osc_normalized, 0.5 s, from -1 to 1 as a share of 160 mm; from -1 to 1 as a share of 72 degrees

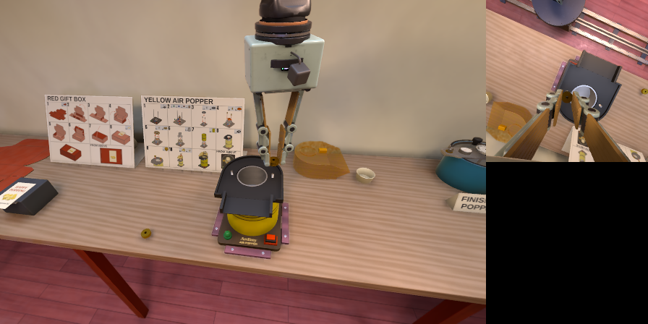R 619 347 240, 0 0 -100, -26 97 0, 23. Base. Camera 202 349 545, 77 13 -62, 14 -99 -3

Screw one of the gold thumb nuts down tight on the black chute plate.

[0.003, -0.001, -0.180, 0.000, 0.000, 0.000, 0.99, 0.000, 0.000, 0.000]
